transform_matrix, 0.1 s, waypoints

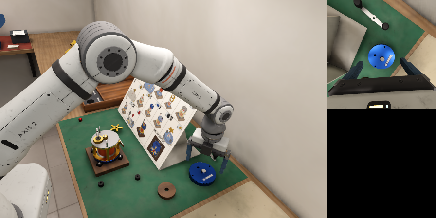R 675 132 865, 0 0 -100, 77 -63 0, 110. Base. Camera 365 -365 1450, 23 80 -55, 97 -23 7
matrix: 0.635 0.773 0.003 0.675 0.773 -0.635 -0.001 0.132 0.001 0.003 -1.000 0.865; gripper: 0.110
base: 0.000 0.000 0.000

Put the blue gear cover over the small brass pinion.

matrix: 0.635 0.773 0.003 0.675 0.773 -0.635 -0.001 0.132 0.001 0.003 -1.000 0.825
base: -0.001 0.000 0.000
